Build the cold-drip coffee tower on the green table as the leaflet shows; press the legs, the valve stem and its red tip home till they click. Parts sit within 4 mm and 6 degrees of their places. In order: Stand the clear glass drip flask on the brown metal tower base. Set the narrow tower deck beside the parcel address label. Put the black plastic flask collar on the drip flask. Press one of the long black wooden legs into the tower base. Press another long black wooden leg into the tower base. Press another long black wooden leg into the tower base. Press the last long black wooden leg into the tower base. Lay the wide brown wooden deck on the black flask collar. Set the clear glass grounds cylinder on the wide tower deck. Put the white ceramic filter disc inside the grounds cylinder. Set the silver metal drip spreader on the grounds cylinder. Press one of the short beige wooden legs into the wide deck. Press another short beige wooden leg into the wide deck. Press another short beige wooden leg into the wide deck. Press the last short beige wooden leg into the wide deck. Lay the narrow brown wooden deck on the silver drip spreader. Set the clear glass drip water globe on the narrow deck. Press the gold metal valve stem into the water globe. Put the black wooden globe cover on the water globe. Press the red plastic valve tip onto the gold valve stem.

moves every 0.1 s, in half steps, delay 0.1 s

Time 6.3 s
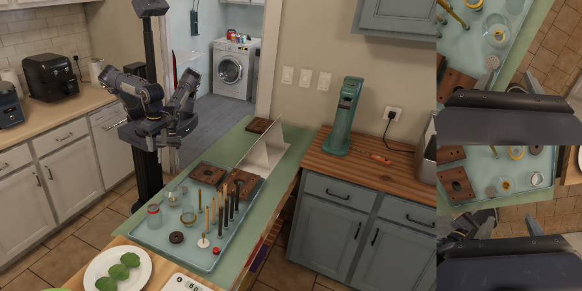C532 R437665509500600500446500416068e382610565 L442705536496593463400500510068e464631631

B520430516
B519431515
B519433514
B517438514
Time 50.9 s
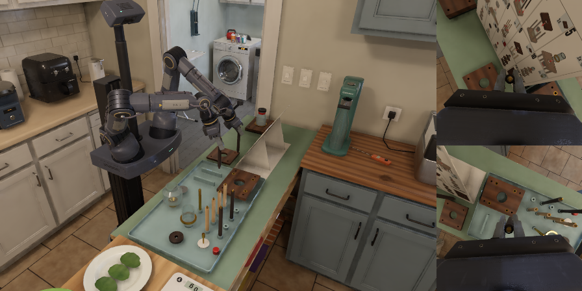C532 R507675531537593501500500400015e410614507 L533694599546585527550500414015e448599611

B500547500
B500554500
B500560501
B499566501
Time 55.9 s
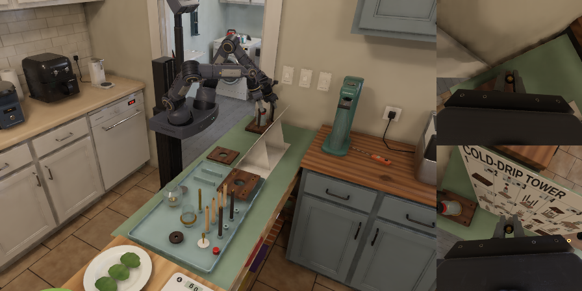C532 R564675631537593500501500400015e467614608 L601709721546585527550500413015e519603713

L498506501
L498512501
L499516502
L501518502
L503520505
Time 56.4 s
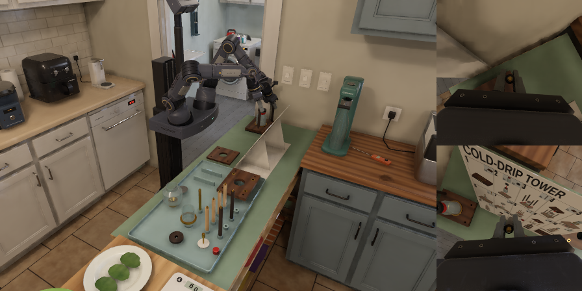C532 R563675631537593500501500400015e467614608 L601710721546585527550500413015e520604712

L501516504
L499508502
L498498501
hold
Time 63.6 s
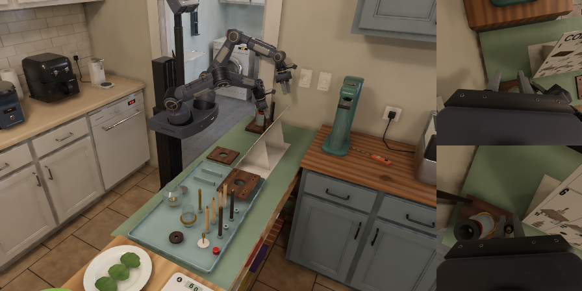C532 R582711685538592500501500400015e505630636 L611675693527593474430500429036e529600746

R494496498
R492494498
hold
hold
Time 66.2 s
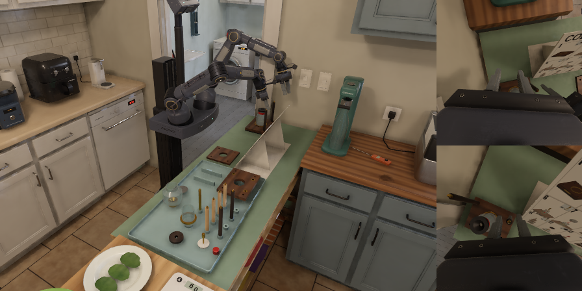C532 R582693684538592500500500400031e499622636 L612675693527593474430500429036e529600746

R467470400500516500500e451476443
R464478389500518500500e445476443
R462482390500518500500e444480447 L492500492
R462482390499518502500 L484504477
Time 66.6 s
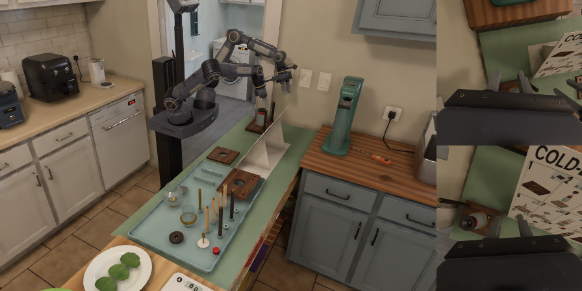C532 R577686667538592496491500400036e490617627 L612675693527593474430500429036e529600746

R463482392499516502500 L470508452
R464484389500516500500 L457514430
R464484389500518500500 L450518418
R462482388500518500500e447492467 L447520413
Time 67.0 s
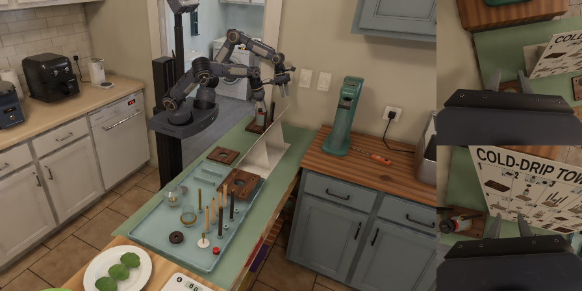C532 R570682645537592492479500402036e478613618 L607677685527593474430500429036e528599743

R461482392499518502500e450496470 L446520410
R464482390499518502500e452496472 L448518411
R465482395500518500500e458496478 L449518415
R463482392500516500500 L450518418
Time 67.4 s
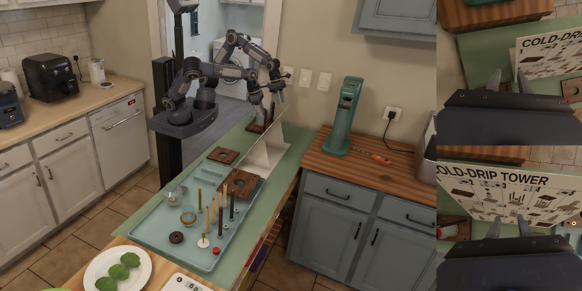C532 R563679622535593487467500406036e467611612 L596681667527593474430500428036e527600733

R463482392500516500500 L456516428
R465482393500518500500 L467510445
R470484407499516502500 L479506469
R477488432499512502500 L491502489
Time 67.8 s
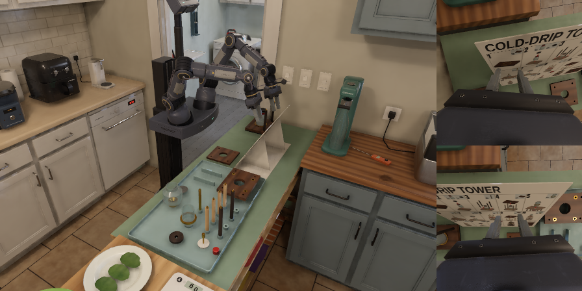C532 R556676600534593484456500410036e458610608 L588685651527593474430500428036e525602723

R486492461
R492496483
hold
hold
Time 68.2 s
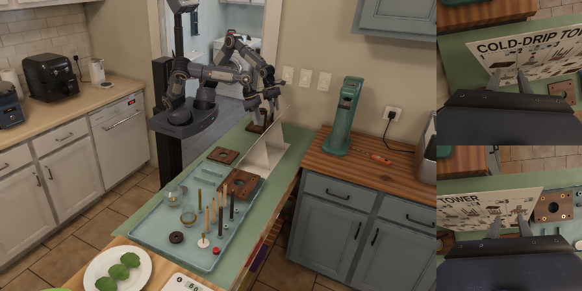C532 R553674589532593482451500413036e456611607 L587685650527593474430500428036e524602722

R499498504
hold
R499498504
R500498506 L501498504
R500498506
L501498504
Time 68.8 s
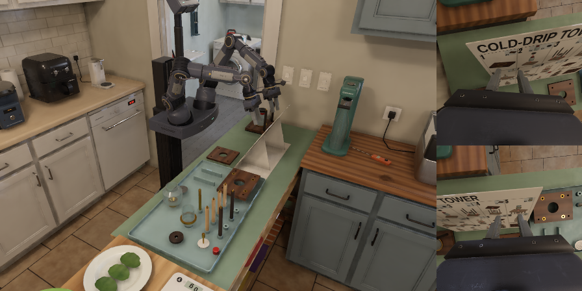C532 R553674590532593482451500413036e456611607 L587685650527593474430500428036e525602722

hold
hold
hold
B500497500
B500491500
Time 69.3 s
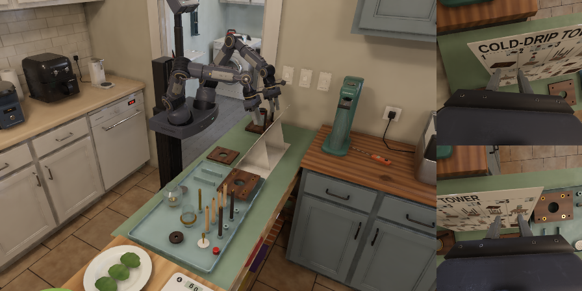C532 R553674590532593482451500413036e456611607 L587685650527593474430500428036e525602722

B500482500
B500474500
B500467500
B500461500
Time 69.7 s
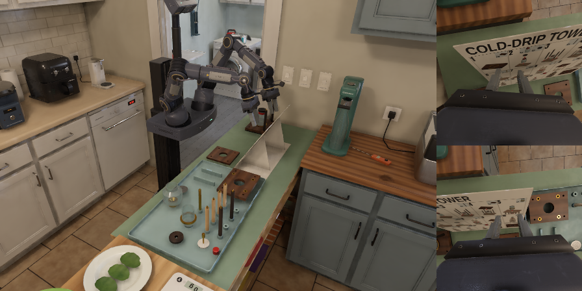C532 R550674585532593482451499413036e453611601 L584685645527593474430500428036e522602717

B500453500
B500446500
B500441499
B500436499
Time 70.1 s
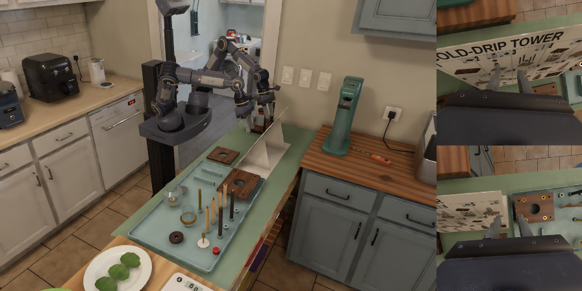C532 R539674566532593482451499413036e444611586 L574685627527593474430500429036e513602701

B500434500
B500429500
B500426500
B500425499
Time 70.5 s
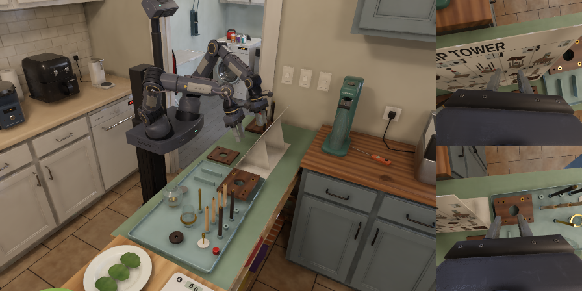C532 R528674545532593482451499413036e431611562 L562685606527593474430500429036e499602677

B500423500
B499423500
B499423500
B500426499
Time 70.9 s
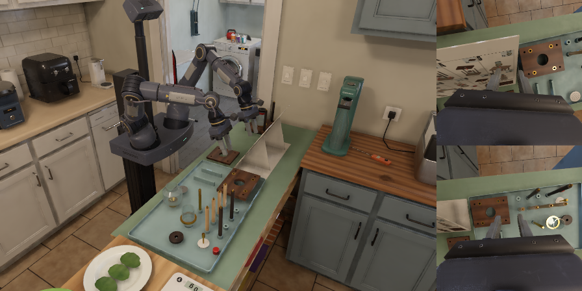C532 R510674514532593482451500413036e415611535 L544685574527593474430500429036e484602650

B500427499
B500430500
B500435500
B500439500
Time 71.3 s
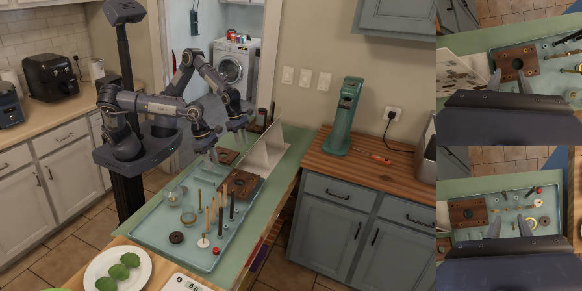C532 R495674489532593482451500413036e400611509 L529685549527593474430500429036e469602624

B500444500
B500449500
B500456499
B500463499
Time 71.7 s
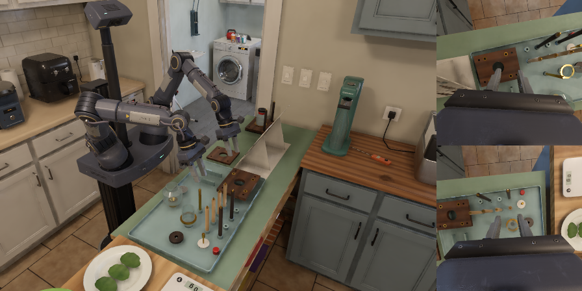C532 R484674469532593482451500413036e388611489 L518685529527593474430500429036e457602604

B500470500
B500476500
B500485500
hold
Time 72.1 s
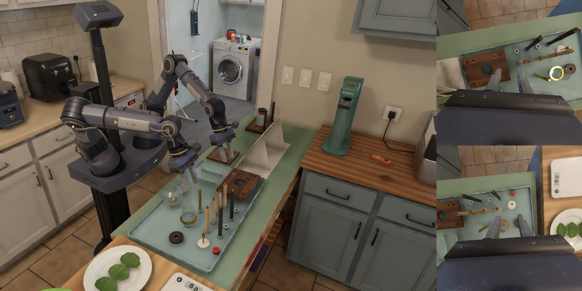C532 R478674459532593482451500413036e382611477 L512685519527593474430500429036e451602592

hold
hold
hold
hold
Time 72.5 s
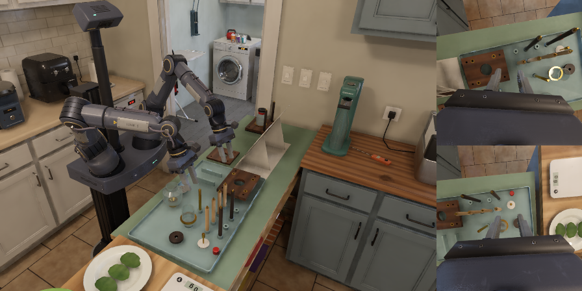C532 R478674459532593482451500413036e381611476 L512685519527593474430500429036e450602591

hold
hold
L503504480
L507508452
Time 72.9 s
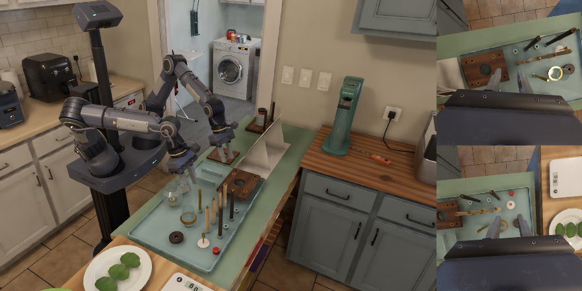C532 R477674458532593482451500413036e381611476 L512685518527593474430500429036e450602591

L512516420
L517518399
L518522389
L520522391
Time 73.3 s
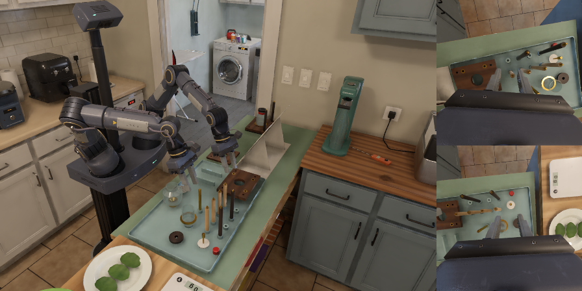C532 R478674458532593482451500413036e381611476 L515688504527593474430500429036e453610579

L517518409
L511512437
L505504468
hold
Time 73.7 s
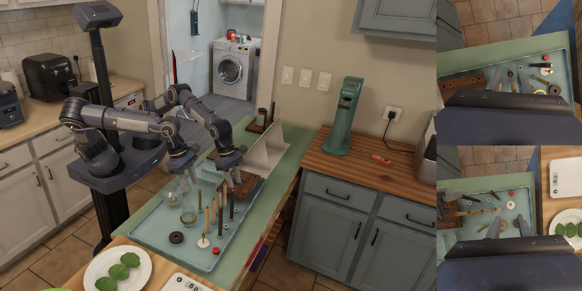C532 R478674458532593482451500413036e381610476 L519692483526593474430500429036e457627563

L499496502
hold
hold
L497512503
L497528503
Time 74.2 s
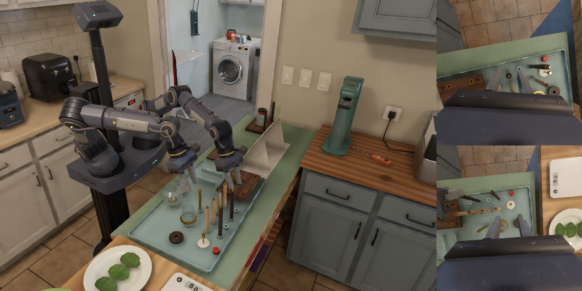C532 R477674458532593482451500413036e381610476 L519692483527593474430500429036e457628562

L497550503
L499564504
L499570504
L499564504
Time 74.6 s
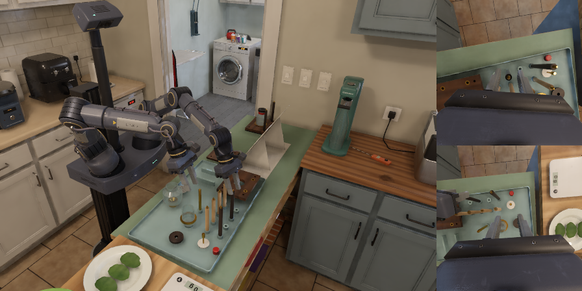C532 R477674458532593482451500413036e381611476 L518700483527593474430500429036e458630561

L497548503
L497530503
L499510502
hold
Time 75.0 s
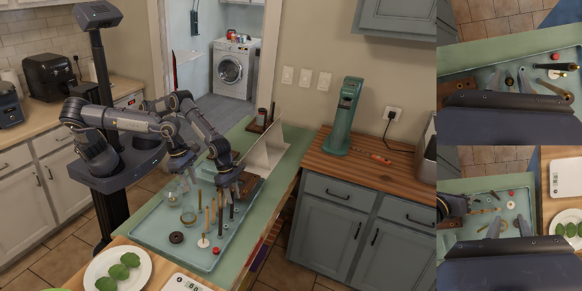C532 R478674458532593482451500413036e381611476 L518712483527593474430500429036e459633560

hold
L497498503499500502464
hold
L499498502
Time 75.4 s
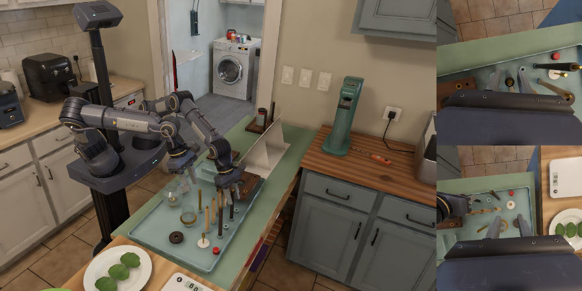C532 R477674458532593482451500413036e381610476 L518713483526593474430500429036e459634560

hold
hold
hold
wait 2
L499478504
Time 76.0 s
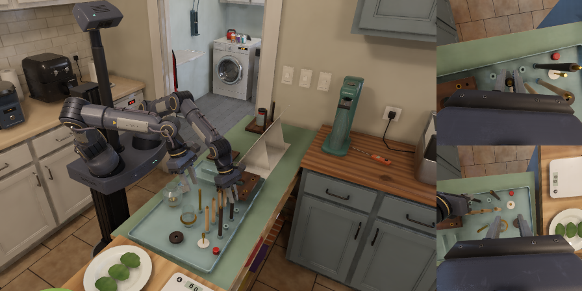C532 R477674458532593482451500413036e381611476 L518713483526593474430500429015e459634560

L499452504
L498418508
R501500502 L498398516500496500500
R517510505 L501388534500490500500
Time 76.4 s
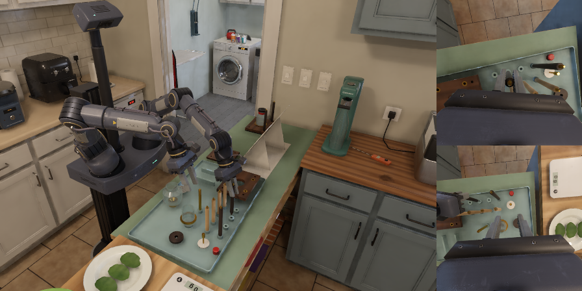C532 R478674458532593482451500413036e381610476 L518704483526593474430500429015e458630561

R538522504 L502396554500482500500
R565540505 L504410578500474500500
R584552504 L503428596500468500500
R592558505 L505450609502464501500
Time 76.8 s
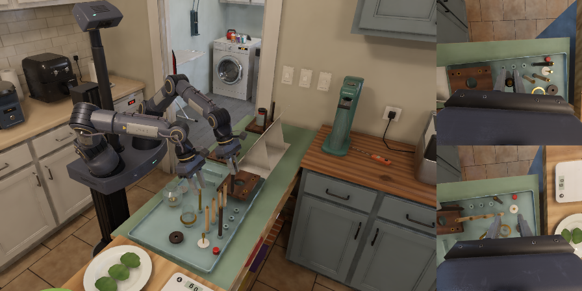C532 R487680459532593482451500413036e388615475 L519682495530593477441499419015e454618569

R592556505 L503464617502462501500
R576546504 L504482621502460501500
R555534505 L502490623500458500500
R526516503 L502496621500458500500
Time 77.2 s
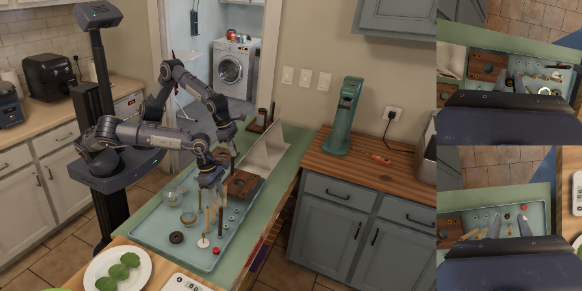C532 R504691459531593482451500413036e406626476 L520676518535593486464500407015e448605582

R508504502 L502498621499460502500
L502502621501460502500
L502506621502460501500
L503510619502458501500
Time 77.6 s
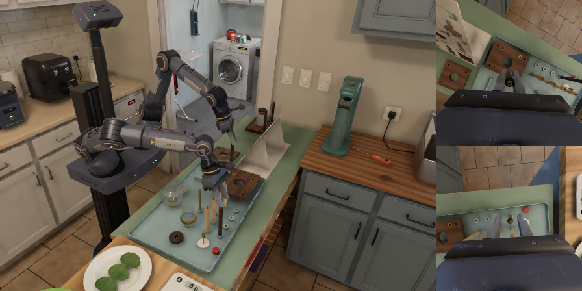C532 R506692459532593482451500413036e410629476 L520676542537593496492499400015e442598593

L503514619500460500500
L500516620500460500500
L501518618500460500500
L499522616502460501500
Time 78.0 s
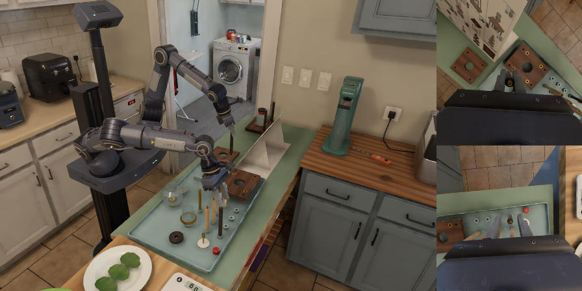C532 R506692459532593482451500413036e410629476 L521679567536593507521499402015e439594602

L501526618502460501500
L501528618500460500500
L499530616500460500500
L499534618500460500500e509502505
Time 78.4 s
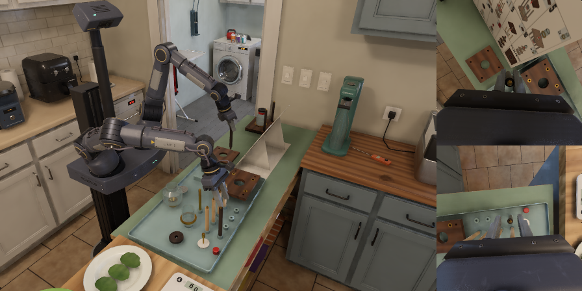C532 R506692459532593482451500413036e410629476 L521684590533593517547499412015e438593607

L499536616500460500500
L498540613500460500500
L498544613500460500500
L499544610500462500500
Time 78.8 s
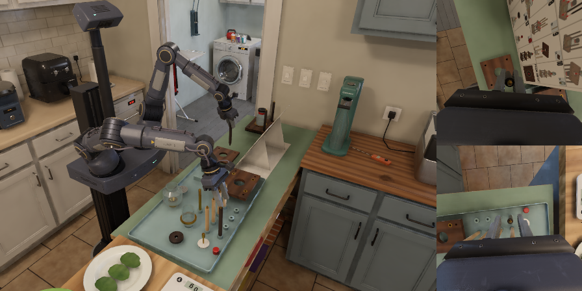C532 R506692459532593482451500413036e410629476 L521691611527593524568499427015e440593609

L498544605500464500500
L497538586500470500500
L497528563502480501500
L499514535502488501500
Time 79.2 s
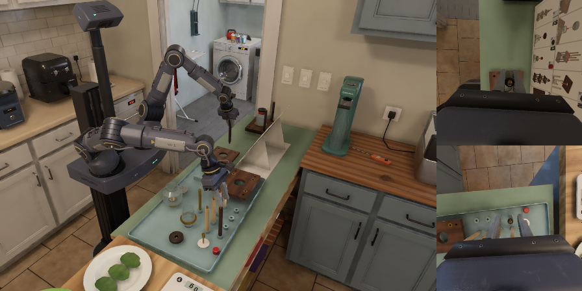C532 R506692459532593482451500413036e410629476 L521701634520593530585499447015e448596609

hold
hold
hold
hold
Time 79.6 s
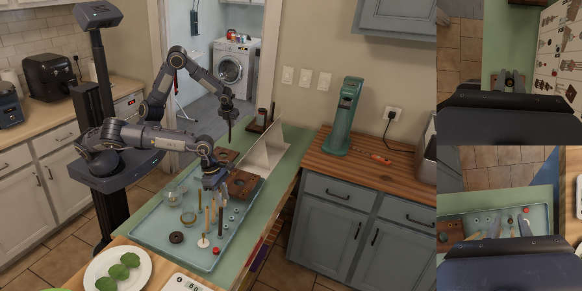C532 R506692459532593482451500413036e410629476 L521703636518593532587500450015e450598609

R498498499
R497498497 L496498499
R497498497
L496498499
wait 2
R498512501501502498500
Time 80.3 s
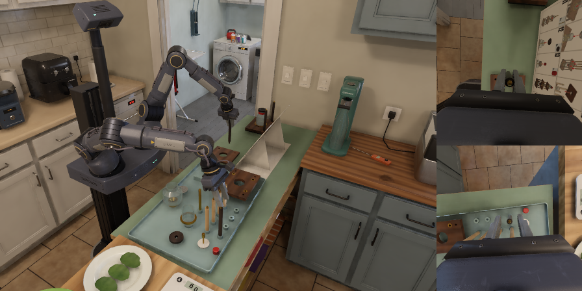C532 R506692459532593482451500413036e410629476 L521703636518593532587500450015e450598609

R499528502
R499550502e506524487
R499564502
R498570501
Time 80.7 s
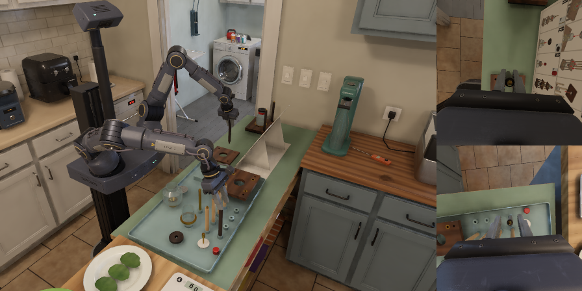C532 R507698459532593482450500413036e410631475 L521702636518593532587500450015e450598609

R498564501
R498546501
R498530501
R496512499
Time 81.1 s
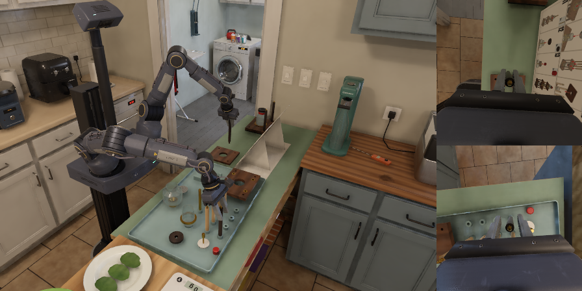C532 R507711459532593482450500413036e412636473 L521703636518593532587500450015e450598609

hold
hold
R498498501500500500464
hold
hold
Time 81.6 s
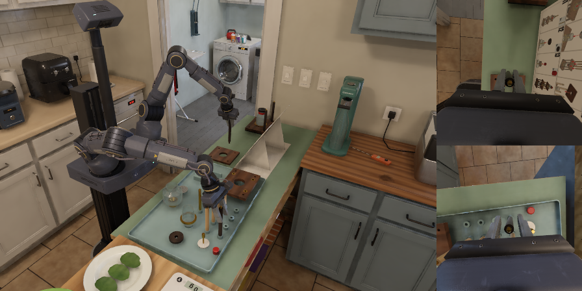C532 R506713459532593482450500413036e412636473 L521703636518593532587500450015e450598609

hold
hold
hold
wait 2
R498478499 L482492483
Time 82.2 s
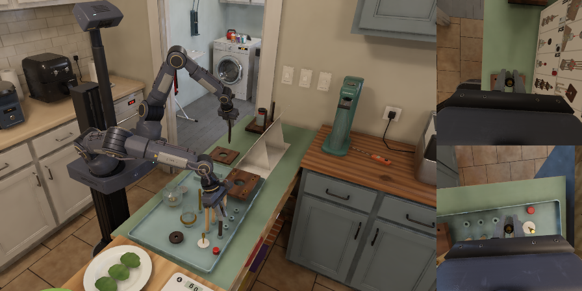C532 R506713459532593482450500413015e412636473 L521703636518593532587500450015e450598609

R501458502 L464482463
R510436515501494498500 L442472438501500498500
R524434532499490498500 L431468427
R543452555498482499500 L438472433
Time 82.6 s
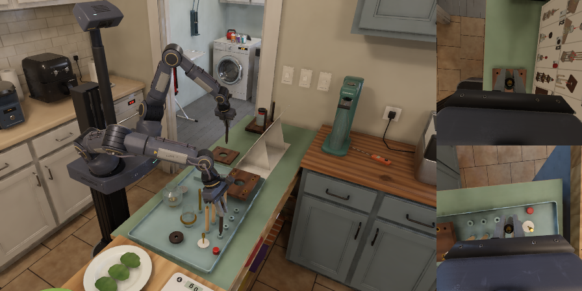C532 R508706460533593482451500413015e412634474 L515700629519593532587500450015e443594608

R557478580500474500500e549524532 L454480450
R563492596500470500500 L476490473
R558494599500468500500 L490494491
R549492603500466500500
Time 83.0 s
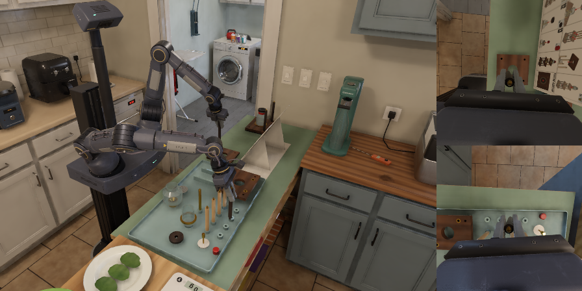C532 R518699474535593488466500406015e419636481 L505695618519593532587499450015e433591607

R537492608500464500500 L498498501
R526492611501464498500
R513492611501464498500
R498492613501462498500e514500518
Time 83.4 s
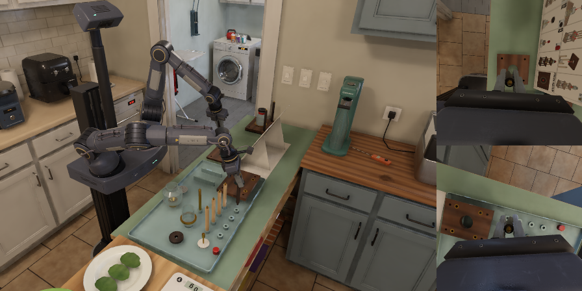C532 R527698496537593496490500401015e427638490 L505695618519593532587500450015e433591607

R485492614500462500500
R472494609500464500500
R460492607500464500500
R449492604500464500500
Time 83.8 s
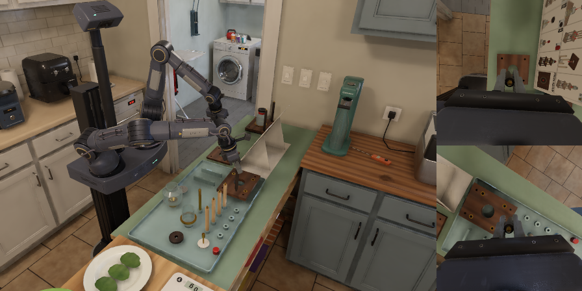C532 R525697519537593506516500401015e428636493 L505695618519593532587500450015e433591607

R440492598500466500500
R433494594500468500500e485480496
R429494584502472501500e485482494
R439496564502478501500e489486495
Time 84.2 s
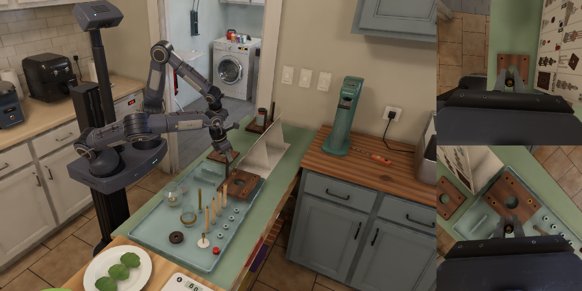C532 R513696539535593514539499408015e425631493 L505695618519593532587500450015e433591607

R454496546500484500500
R475498524500490500500
R489498509
hold
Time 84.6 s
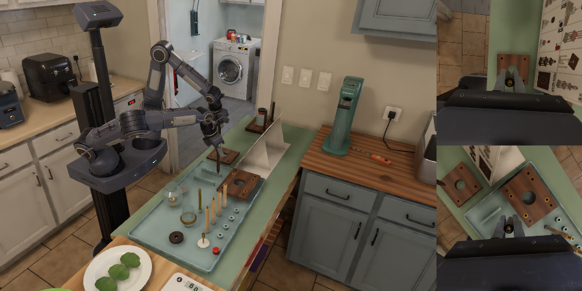C532 R504695550533593518550499414015e422628493 L505695618519593532587500450015e433591607

hold
hold
hold
B500505500
B500513500
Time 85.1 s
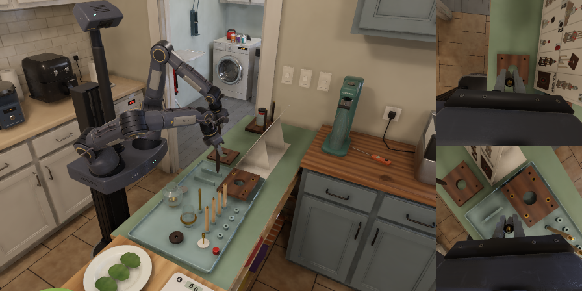C532 R504695550533593519551500414015e422628493 L505695618519593532587500450015e433591607

B500523500
R501498504499500502500 B500532500
R499498504 B500541500
B500549500
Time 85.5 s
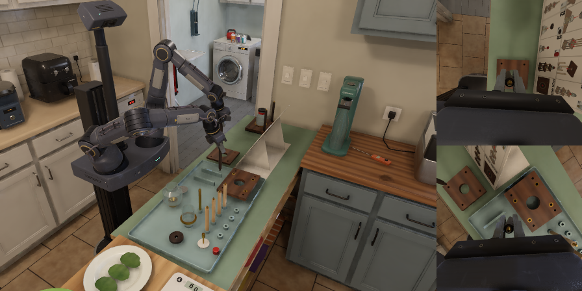C532 R507695555533593519551500414015e427628500 L508695623519593532587500450015e437591614

B500557500
B500562500
B500567500
B500570500
